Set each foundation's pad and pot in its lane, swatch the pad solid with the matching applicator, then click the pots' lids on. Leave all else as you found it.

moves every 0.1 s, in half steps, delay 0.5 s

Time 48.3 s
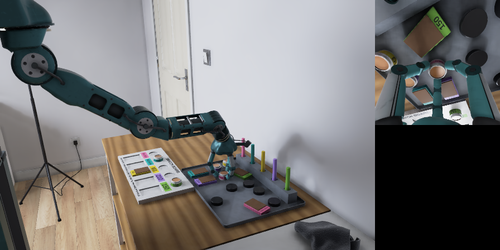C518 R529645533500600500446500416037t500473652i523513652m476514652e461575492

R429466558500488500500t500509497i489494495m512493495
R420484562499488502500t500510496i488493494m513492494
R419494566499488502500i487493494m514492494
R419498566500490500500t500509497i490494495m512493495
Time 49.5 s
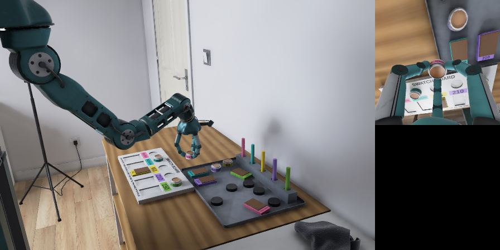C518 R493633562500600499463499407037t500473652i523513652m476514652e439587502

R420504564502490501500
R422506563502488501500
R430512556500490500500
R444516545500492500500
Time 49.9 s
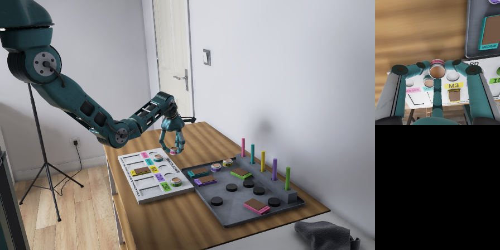C518 R475633576500600499472500404037t500474652i523513652m476514652e432588508

R462520531502494501500
R478518519
R490514507
R499506502500500500500
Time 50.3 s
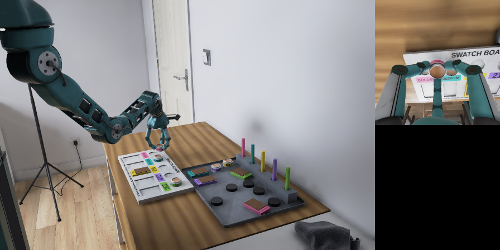C518 R459635589501600500479500402037t500474652i523513652m476514652e425586514

R501504498
hold
hold
hold
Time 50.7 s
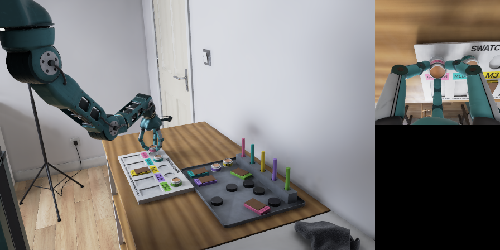C518 R454638594500600500482500402037t500474652i523513652m476514652e423585516

R500502500
R500506500
R500510500
R500514500
R500514500
R498510499
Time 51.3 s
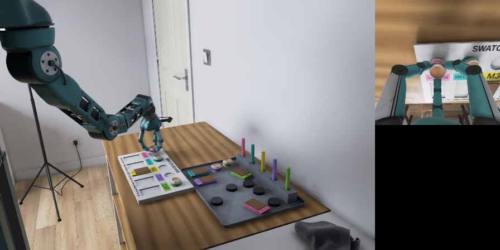C518 R454639594500600500482500402037t500474652i523513652m476514652e423585516

R500506500
hold
hold
hold
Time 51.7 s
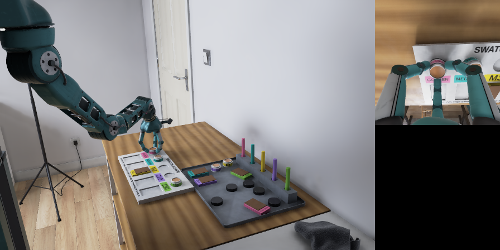C518 R454641594500600500482500402037t500474652i523513652m476514652e423585516

Rt500503499i496498498m505497498
R500500500500498500500t500499500i499500500m501500500
Ri501500500m499500500
R500498500t500498500i501501500m499501500
R501486498t500498500i502501500m498501500
R505474494500498500500t500497500i503501500m498501500
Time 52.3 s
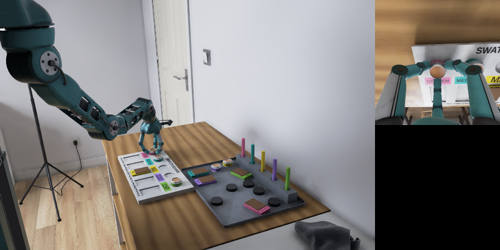C518 R454643594500600500482500402037t500474652i523513652m476514652e423585516

R525466470500490500500t500492500i507504500m493504500
R548466445500484500500t500488500i511506500m490506500
R564476428500480500500
R569488422499478502500t500494500
